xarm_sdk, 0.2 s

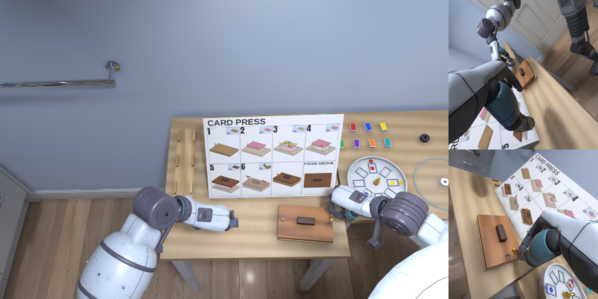R 421 -171 894, 7 6 -100, 86 50 9, 0, tips 22 50 152, 25 68 154, 9 56 78. L 451 189 977, 33 -13 -94, 31 95 -2, 48, tips 21 -11 153, 22 -105 155, 9 -54 93. Base. Camera 86 199 1991, 50 -7 -87, -21 -98 -4
right.set_servo_cartesian([420.5, -171.0, 894.2, 174.6, -0.8, 120.2])
right.set_gripper_position(0)
right.move_thumb(22.1, 50.4, 152.4)
right.move_index(25.2, 67.9, 154.4)
right.move_middle(8.6, 55.7, 78.2)
left.set_servo_cartesian([450.8, 189.1, 976.9, -178.5, 20.6, 162.5])
left.set_gripper_position(342)
left.move_thumb(21.2, -11.1, 153.2)
left.move_index(21.6, -104.6, 154.6)
left.move_middle(8.6, -54.2, 92.8)
base.move(0.0, 0.0, 0.0)

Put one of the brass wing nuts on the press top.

right.set_servo_cartesian([416.9, -167.6, 889.7, 175.0, -0.9, 120.3])
right.set_gripper_position(4)
right.move_thumb(24.5, 62.6, 148.4)
right.move_index(26.7, 56.5, 149.7)
right.move_middle(8.6, 55.7, 78.1)
left.set_servo_cartesian([450.7, 189.1, 976.9, -178.5, 20.6, 162.5])
left.move_thumb(21.3, -10.4, 153.2)
left.move_index(21.6, -104.8, 154.6)
left.move_middle(8.6, -54.0, 92.2)
base.move(0.1, 0.1, 0.0)
